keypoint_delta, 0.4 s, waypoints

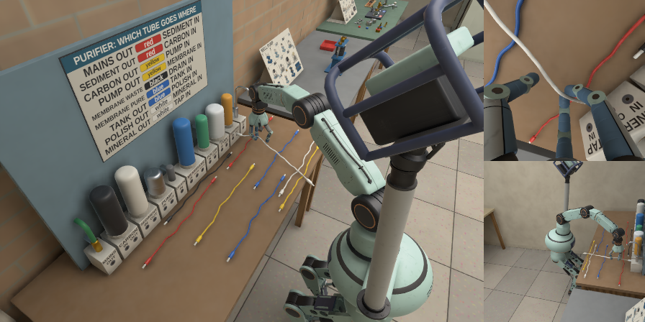R 80 910 1155, 0 100 0, -91 0 42, 30, tips 0 -52 146, 7 5 147, -6 4 146. Base. Camera 1766, 0 68 73, 100 0 0

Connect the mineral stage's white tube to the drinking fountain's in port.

R628478453536488488544505478t500499500i498498499m501499500 B500500500
